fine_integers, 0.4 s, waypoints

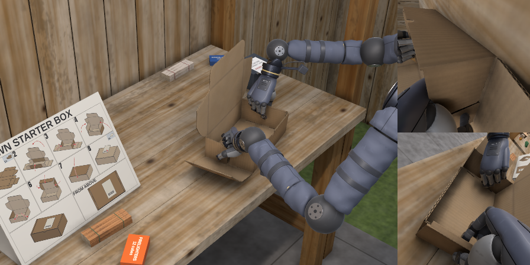R 579 -10 43, 4 -12 -99, -8 99 -12, 1, tips 15 30 124, 18 47 121, 6 44 56, -10 43 56, -22 42 51. L 588 231 25, 73 23 -64, -15 97 18, 0, tips 18 -35 107, 20 -49 107, 6 -46 63, -10 -43 56, -22 -42 51. Base. Camera -267 1485 1180, 49 -65 -58, -80 -60 1
57870,-983,4278,-1266,30992,-1847,73,1499,2971,12414,1783,4678,12098,630,4411,5584,-1013,4286,5575,-2176,4158,5106,58790,23090,2464,-749,22841,2838,0,1809,-3544,10676,1960,-4944,10749,645,-4633,6329,-997,-4313,5621,-2174,-4174,5055,0,0,0

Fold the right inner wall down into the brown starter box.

57697,-1591,1041,-1361,31199,-2860,0,1953,6585,10810,2211,2809,10968,656,4483,6308,-1044,4279,5599,-2135,4156,5104,59105,23039,2013,-740,22800,2839,31,2121,-5650,9174,2251,-3456,9643,642,-4526,6301,-1010,-4275,5601,-2136,-4176,5049,-7,0,8
